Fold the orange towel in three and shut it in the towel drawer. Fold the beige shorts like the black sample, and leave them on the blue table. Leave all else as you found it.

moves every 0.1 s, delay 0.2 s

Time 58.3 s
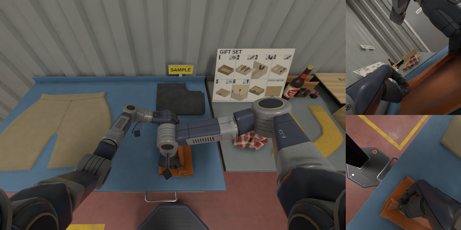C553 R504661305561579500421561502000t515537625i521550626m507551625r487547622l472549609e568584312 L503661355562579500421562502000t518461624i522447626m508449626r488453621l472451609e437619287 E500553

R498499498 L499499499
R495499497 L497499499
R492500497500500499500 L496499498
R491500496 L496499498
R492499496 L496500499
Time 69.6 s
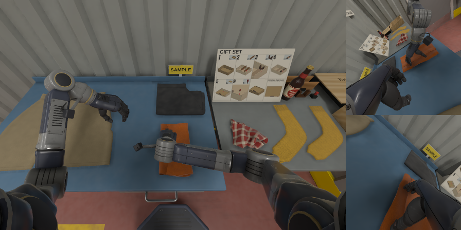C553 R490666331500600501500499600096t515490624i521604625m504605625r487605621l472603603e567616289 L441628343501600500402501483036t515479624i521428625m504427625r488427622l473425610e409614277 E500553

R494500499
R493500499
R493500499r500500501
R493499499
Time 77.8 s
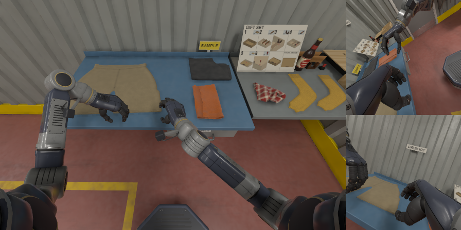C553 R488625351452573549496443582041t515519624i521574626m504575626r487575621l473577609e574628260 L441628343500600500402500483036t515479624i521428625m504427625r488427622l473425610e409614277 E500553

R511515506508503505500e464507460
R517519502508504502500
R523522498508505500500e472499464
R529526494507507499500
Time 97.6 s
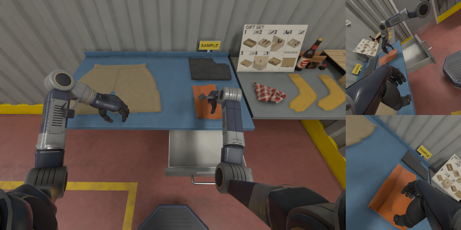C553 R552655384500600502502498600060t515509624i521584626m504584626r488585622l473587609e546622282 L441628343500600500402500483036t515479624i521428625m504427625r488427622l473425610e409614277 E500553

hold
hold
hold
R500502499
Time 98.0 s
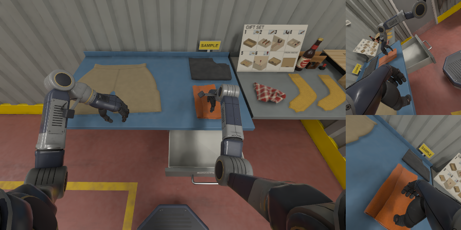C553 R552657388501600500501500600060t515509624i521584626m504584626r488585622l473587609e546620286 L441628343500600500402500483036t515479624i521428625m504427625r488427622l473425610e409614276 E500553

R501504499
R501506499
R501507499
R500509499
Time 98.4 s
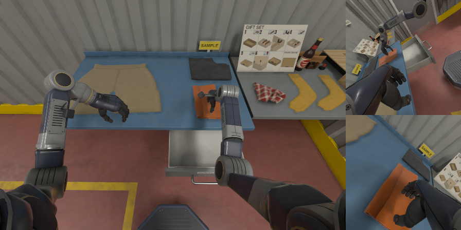C553 R553658388501600500502500600060t515509624i521584626m504584626r488585622l473587609e546620285 L441628343500600500402500483036t515479624i521428625m504427625r488427622l473425610e409614277 E500553

R500510499
R500510499
R501509499
R501509499
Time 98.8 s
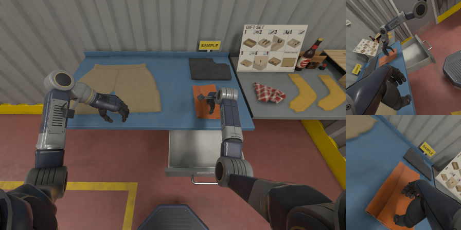C553 R552662388501600500502500600060t515509624i521584626m504584626r488585622l473587609e547620285 L441628343500600500402500483036t515479624i521428625m504427625r488427622l473425610e409614277 E500553

R500508499
R500507499
R501507498m500501500
R501507498i500501500
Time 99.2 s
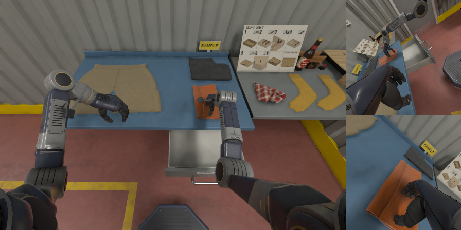C553 R553665388501600501502499600060t515509624i521584626m504584625r488585622l473587609e547621285 L441628343500600500402500483036t515479624i521428625m504427625r488427622l473425610e409614277 E500553

hold
Rt499501500i499502499
Rm501502500r499500499
Rt500505500i500497500m500497500r500496500l500496500
Rt500506500i500494500m500496500r500495500l500495500
Rr500495500l500495500
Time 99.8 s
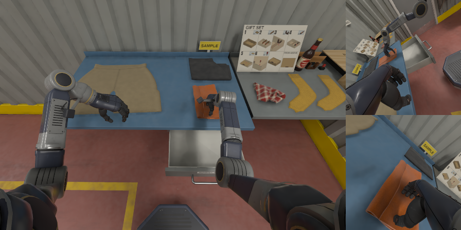C553 R553666389501600501502499600061t515508624i521584625m504583625r487584621l473587609e547621285 L441628343500600500402500483036t515479624i521428625m504427625r488427622l473425610e409614277 E500553

Rt500506500i500495500m500496500r500495500l500495500
Ri500495500m500496500r500495500l500495500
Rt500506500m500496500r500495500l500495500
Ri500495500m500496500r500495500l500495500
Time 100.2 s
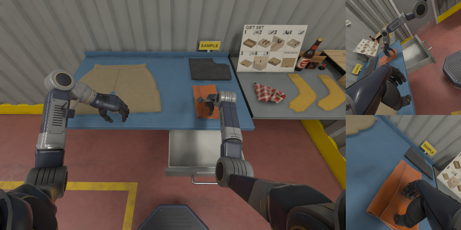C553 R553666389501600501502499600054t515511624i521579625m504579625r488579622l473579609e547621285 L441628343500600500402500483036t515479624i521428625m504427625r488427622l473425610e409614277 E500553

Rm500496500r500495500l500495500
Rt500506500i500496500m500496501r500495500l500495500
Rt500501500i500496500m500496501r500495500l500495500
Ri500496500m500496500r500495500l500495500
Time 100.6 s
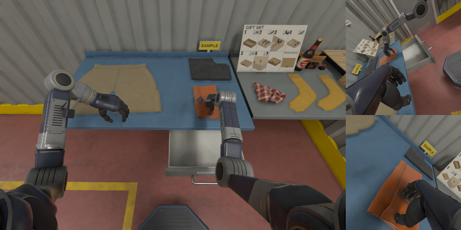C553 R553666389501600501502499600048t515513624i521575625m504575624r488573622l473573609e547621285 L441628343500600500402500483036t515479624i521428625m504427625r488427622l473425610e409614277 E500553

Ri500496500m500495500r500495500l500495500
Ri500496500m500495500r500494500l500495500
Ri500496500r500494500l500495500
Ri500496500m500496500r500494500l500495500
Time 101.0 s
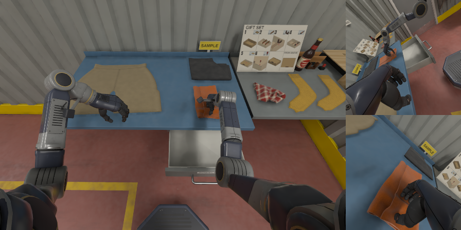C553 R553666389501600501502499600044t515512624i521571625m504570625r488568622l473567609e547621285 L441628343500600500402500483036t515479624i521428625m504427625r488427622l473425610e409614277 E500553

Ri500496500m500496500r500494500l500495500
Ri500496500m500496500r500494500l500495500
Ri500496500m500496500r500494499l500495500
Ri500496500m500496500r500493499l500495500
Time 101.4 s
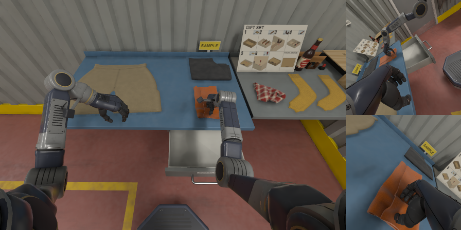C553 R553666389501600501502498600039t515513624i521567625m504566625r487561622l472560609e547621285 L441628343500600500402500483036t515479624i521428625m504427625r488427622l473425610e409614277 E500553

Ri500496500m500496500r500494499l500495500
Ri500495500m500496500r500495500l500495500
Ri500495500m500496500r500495500l500494500
Ri500495500m500496500r500495500
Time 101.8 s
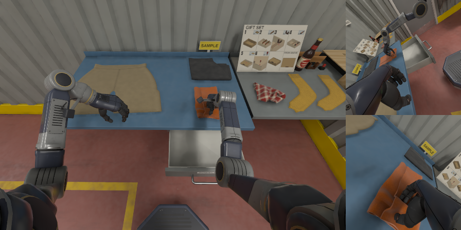C553 R553666389501600501502499600035t515513624i521563625m504561625r487554622l472554609e547621285 L441628343500600500402500483036t515479624i521428625m504427625r488427622l473425610e409614277 E500553

Ri500495500m500496501r500495500
Ri500495500m500496501
Ri500494500m500496500
Ri500494500m500495500
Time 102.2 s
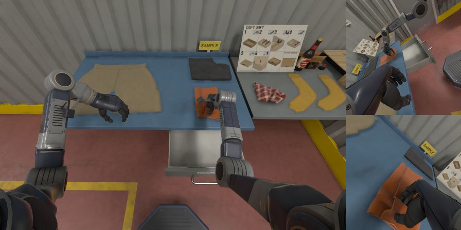C553 R553666389501600501502499600030t515513624i521557626m504557625r487549622l472549609e547621285 L441628343500600500402500483036t515479624i521428625m504427625r488427622l473425610e409614277 E500553

Ri500494499m500495500
Ri500493498m500495500
Rm500494499
Rt501517499i500495499m501498499
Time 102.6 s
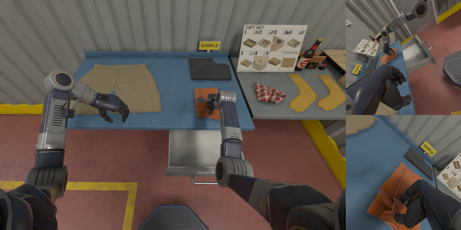C553 R553665389501600502502498600025t515512624i521552626m504552626r487547622l472549609e547621285 L441628343500600500402500483036t515479624i521428625m504427625r488427622l473425610e409614277 E500553

Rt502534494i499488495m501495497
Rt504548485i498481490m501491494
Rt505548481i496478488m501488494
Rt506545481i496479488m501487494
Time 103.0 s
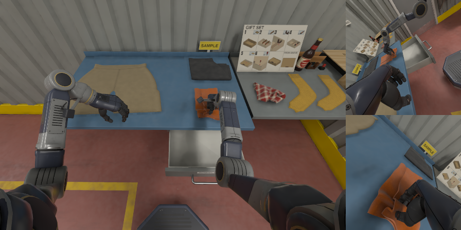C553 R553666389501600501502499600014t514520624i522548625m504549625r487547622l472549609e547621285 L441628343500600500402500483036t515479624i521428625m504427625r488427622l473425610e409614277 E500553

Ri497478488m502487495
Rt507544481
Rt507545481
hold
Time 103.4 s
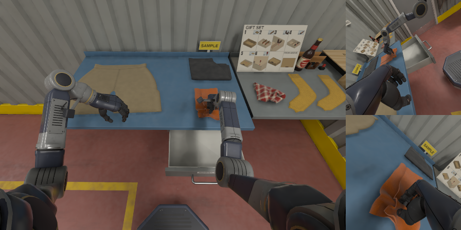C553 R553666389501600501502499600008t512524624i521547625m505547625r487547622l472549609e547621285 L441628343500600500402500483036t515479624i521428625m504427625r488427622l473425610e409614277 E500553

Rt508546480
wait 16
R500503497
R500499497
R500495497
R500489496m501487493
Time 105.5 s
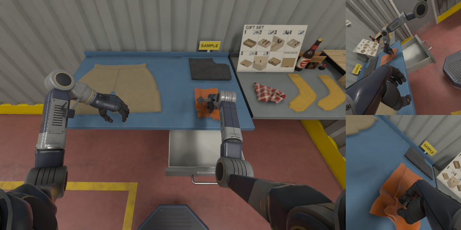C553 R553665388501600501502499600007t512526624i521547625m505548626r487548622l472549609e547621285 L441628343500600500402500483036t515479624i521428625m504427625r488427622l473425610e409614277 E500553

R499484496
R499481496
R500480495t509545480
R500480495500498500500
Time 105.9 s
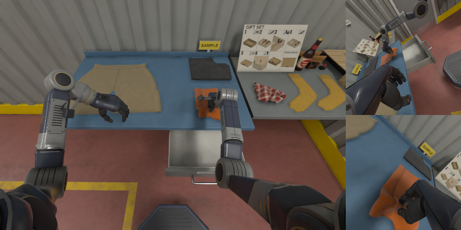C553 R552660387501600501502499600007t511526624i521547625m503548626r487548622l472549609e547621284 L440628343500600500402500483036t515479624i521428625m504427625r488427622l473425610e409614277 E500553

R499480494499497500500
R499480494
R498482494500498501500t509545479
R498484494500497501500
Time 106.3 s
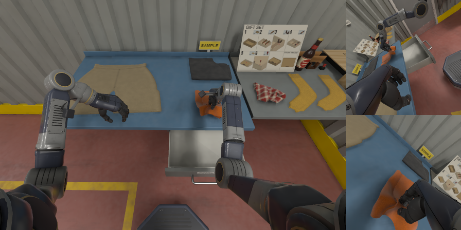C553 R552652385501600500499500600007t511526624i521548625m503548626r487548622l472549609e547621284 L440628343500600500402500483036t515479624i521428625m504427625r488427622l473425610e409614277 E500553

R499486493
R500488494500499500500
R499491495500499500500
R499494496500499500500
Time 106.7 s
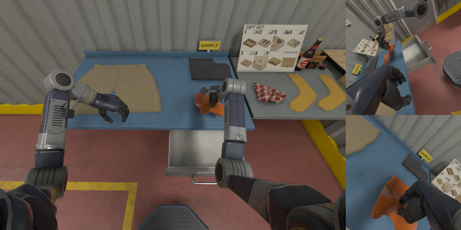C553 R551645383500600500496500600007t511526624i521548625m503548626r487548622l472549609e546621284 L441628343500600500402500483036t515479624i521428625m504427625r488427622l473425610e409614277 E500553

R500497498
hold
R501499499
hold
hold
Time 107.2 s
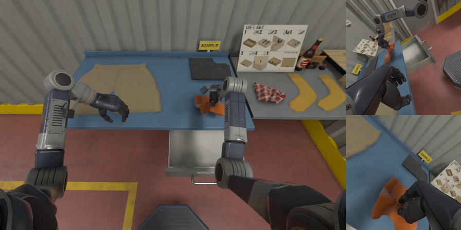C553 R551643382500600500495500600007t511526624i521548625m503548626r487548622l472549609e546621284 L441628343500600500402500483036t515479624i521428625m504427625r488427622l473425610e409614277 E500553

hold
hold
R499496497500498500500
R499493496
R499491494500497500500
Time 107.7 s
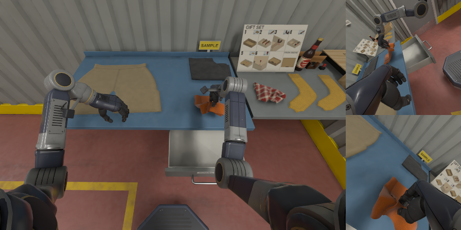C553 R551643382500600500495500600007t511526624i521548625m503548626r487548622l472549609e546621284 L441628343500600500402500483036t515479624i521428625m504427625r488427622l473425610e409614277 E500553

R498489493500497500500
R497487492500496500500
R496486492500495500500
R497485491500495500500
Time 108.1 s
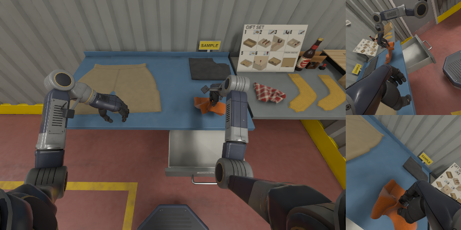C553 R550640380500600501491499600007t512526624i521548625m503548626r487548622l472549609e547621284 L441628343500600500402500483036t515479624i521428625m504427625r488427622l473425610e409614277 E500553

R496483490499495500500
R495482489499495500500
R495482488500494501500
R494483487500493501500
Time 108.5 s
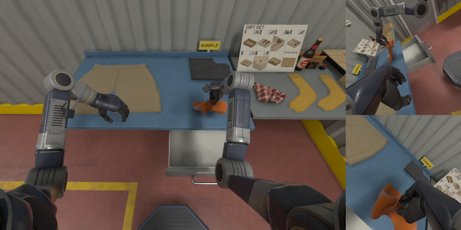C553 R548633376501600500484500599007t512526624i521548625m503548626r487548622l472549609e547621285 L441628343500600500402500483036t515479624i521428625m504427625r488427622l473425610e409614277 E500553

R494484487500493500500
R493485487500493500500
R492487486500492500500
R491491485500491500500
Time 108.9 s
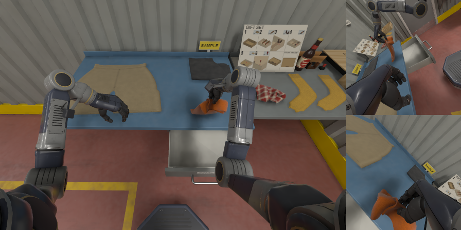C553 R545626371500600501475500597007t513526624i521548625m503548626r487548622l472549609e547620285 L441628343500600500402500483036t515479624i521428625m504427625r488427622l473425610e409614277 E500553

R491494485499490500500
R490496484499489500500
R489497484500487501500
R488498483500486501500
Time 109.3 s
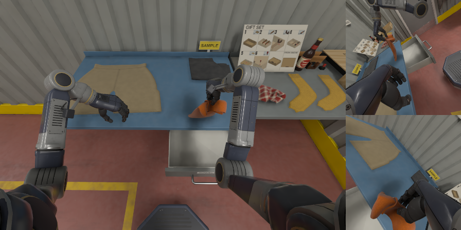C553 R541622365501600500462500593006t513527624i521548625m503548626r487548622l472549609e547621285 L441628343500600500402500483036t515479624i521428625m504427625r488427622l473425610e409614277 E500553

R488498482500485500500
R487499482499485500500
R486499482499485500500
R486498483500485500500
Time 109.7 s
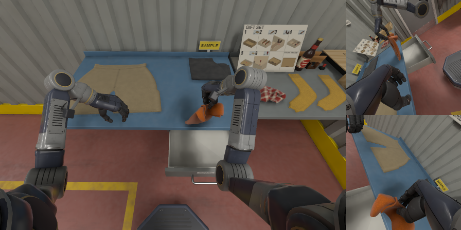C553 R536621358500600501444499583006t515527625i521548625m503547626r487547622l472549609e547622283 L441628343500600500402500483036t515479624i521428625m504427625r488427622l473425610e409614277 E500553

R486498483500485501500
R486499484499485501500
R486500485500486500500
R486499486500486500500
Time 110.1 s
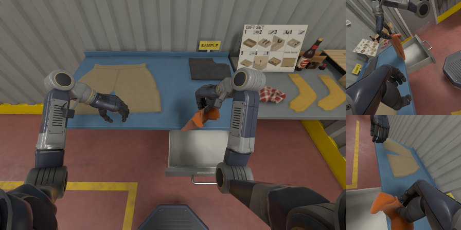C553 R529620351500600501427500568006t516527625i521549625m503547626r487547622l472549609e547623281 L441628343500600500402500483036t515479624i521428625m504427625r488427622l473425610e409614277 E500553

R487499487500486500500t504544479
R488501489500486500500e495498501
R488503490499487500500
R489506491499488500500
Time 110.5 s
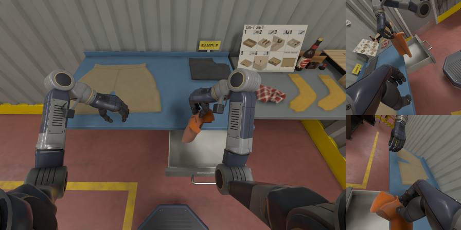C553 R523620345500600501414500551006t517527625i521549625m503547626r487547622l472549609e546623281 L441628343500600500402500483036t515479624i521428625m504427625r488427622l473425610e409614277 E500553

R490508491500489500500
R490511491500489501500
R490512492500490501500m502489493
R491513493500491500500
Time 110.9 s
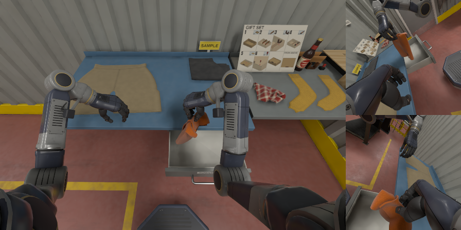C553 R518623342500600500406500534005t518528625i521549625m503546626r487547622l472549609e545623280 L441628343500600500402500483036t515479624i521428625m504427625r488427622l473425610e409614277 E500553

R492513494500491500500
R492513495500491500500
R493512495500492500500
R494512495500493500500
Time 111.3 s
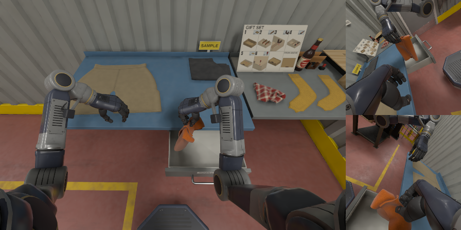C553 R514629339500600500402500520005t519528625i521549625m504547626r487547622l472549609e545624278 L441628343500600500402500483036t515479624i521428625m504427625r488427622l473425610e409614277 E500553

R495511496501494500500
R496509496501494500500
R496507497500495500500
R497506498500496501500
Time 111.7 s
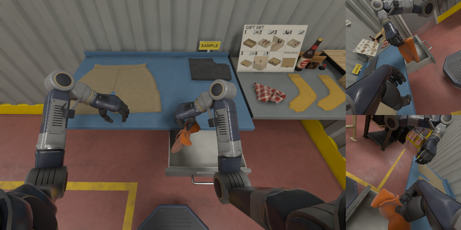C553 R510635337500600500400500509005t520528625i521549625m504546625r487547622l472549609e545625276 L441628343500600500402500483036t515479624i521428625m504427625r488427622l473425610e409614277 E500553

R498505498500497501500
R499503498500498500500
hold
R501499499
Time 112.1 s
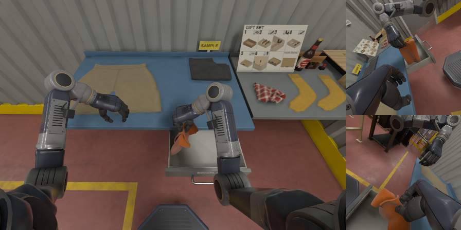C553 R509638337499600500400499503005t520529625i521550625m504546625r487547622l472549609e545626275 L441628343500600500402500483036t515479624i521428625m504427625r488427622l473425610e409614277 E500553

hold
hold
hold
hold
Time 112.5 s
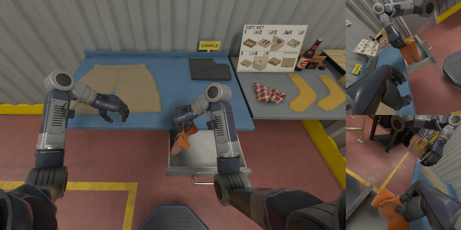C553 R509638337500600500400500502005t520529625i521550625m504546625r487547622l472549609e545626275 L441628343500600500402500483036t515479624i521428625m504427625r488427622l473425610e409614277 E500553

hold
hold
hold
hold
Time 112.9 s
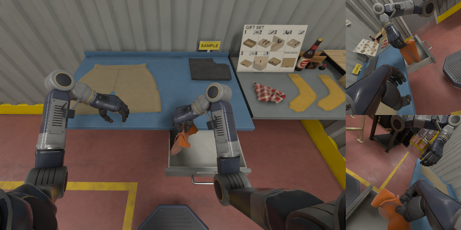C553 R509638337500600500400500502005t520529625i521550625m504546625r487547622l472549609e545626275 L441628343500600500402500483036t515479624i521428625m504427625r488427622l473425610e409614277 E500553

hold
hold
hold
hold
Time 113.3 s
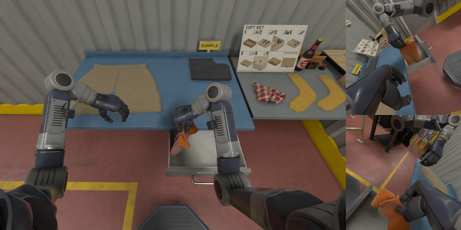C553 R509638337500600500400500502005t520529625i521550625m504546625r487547622l472549609e545626275 L441628343500600500402500483036t515479624i521428625m504427625r488427622l473425610e409614277 E500553

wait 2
R501502499
R502504499
R503506499
R503507499
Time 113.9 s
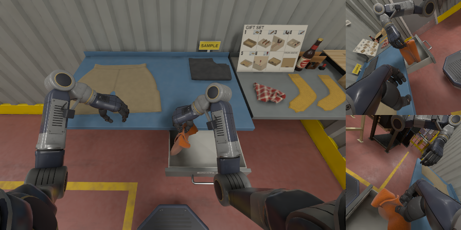C553 R509639337500600500400500502005t520529625i521550625m504546625r487547622l472549609e545626275 L441628343500600500402500483036t515479624i521428625m504427625r488427622l473425610e409614277 E500553

R504509499
R505510499
R505511499
R505512498
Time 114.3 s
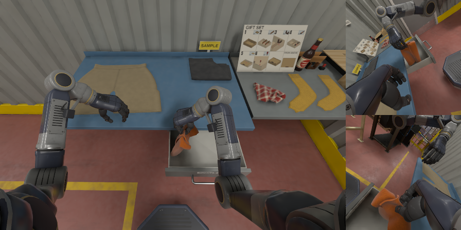C553 R510643337500600500400500502005t520529625i521550625m504546625r487547622l472549609e546627274 L441628343500600500402500483036t515479624i521428625m504427625r488427622l473425610e409614277 E500553

R506513498
R507513499
R508514499
R509515499
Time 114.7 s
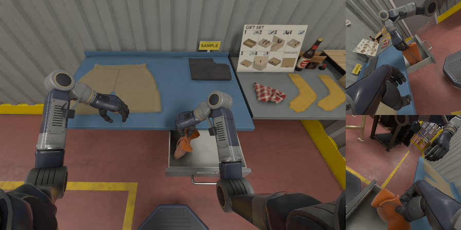C553 R512648337500600500400500502005t520529625i521550625m504546625r487547622l472549609e547628271 L441628343500600500402500483036t515479624i521428625m504427625r488427622l473425610e409614277 E500553

R511514499
R512514499
R513514498
R514514498
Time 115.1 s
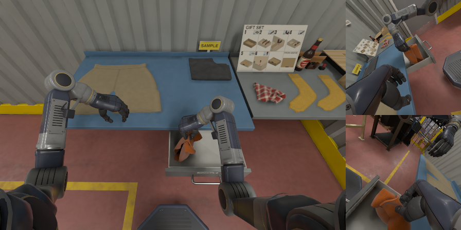C553 R516655337499600500400499502005t520529625i521550625m504546625r487547622l472549609e548629269 L441628343500600500402500483036t515479624i521428625m504427625r488427622l473425610e409614277 E500553

R516515499
R517515499
R518514499
R518514499
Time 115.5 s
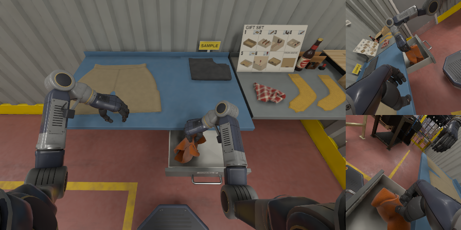C553 R523662336499600500400499502005t520529625i521549625m504546625r487547622l472549609e549629266 L441628343500600500402500483036t515479624i521428625m504427625r488427622l473425610e409614277 E500553

R518514499
R519514499
R518514498
R517514498
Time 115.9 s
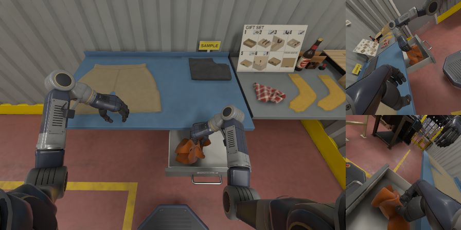C553 R530668336499600500400499502005t520529625i521549625m504546625r487547622l472549609e551630265 L441628343500600500402500483036t515479624i521428625m504427625r488427622l473425610e409614277 E500553

R517515499
R516514499
R515513499
R515513499
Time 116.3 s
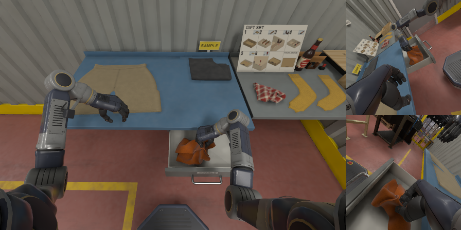C553 R538675336499600500400499502005t520529625i521549625m504546625r487547622l472549609e552630265 L441628343500600500402500483036t515479624i521428625m504427625r488427622l473425610e409614277 E500553

R514512499
R514511499
R513511499
R512511499
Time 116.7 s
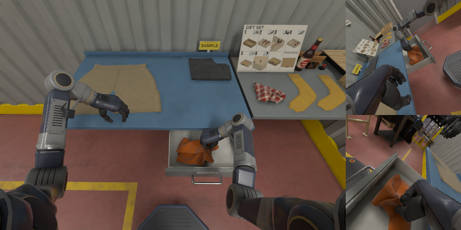C553 R544681336499600500400499502005t520529625i521549625m504546625r487547622l472549609e553630266 L440628343500600500402500483036t515479624i521428625m504427625r488427622l473425610e409614277 E500553

R511510499
R510509499
R509508499
R509507499
